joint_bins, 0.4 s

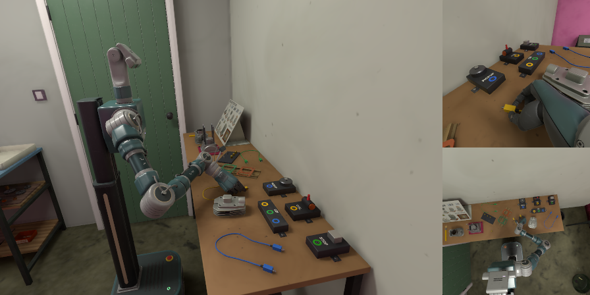R joints 27 46 -53 119 -5 -90 141, 541 -201 13, 65 21 -74, 30 -95 0, 3, tips 16 34 124, 16 60 125, 7 45 63, -10 43 56, -22 42 51. Torso joints 707. Base. Camera 292 -1148 581, 15 93 -35, 98 -18 -5

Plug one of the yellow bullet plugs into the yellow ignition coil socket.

137 133 127 135 141 123 119 0 128 128 128 127 127 128 128 128 128 128 128 128 128 128 128 128 128 128 128
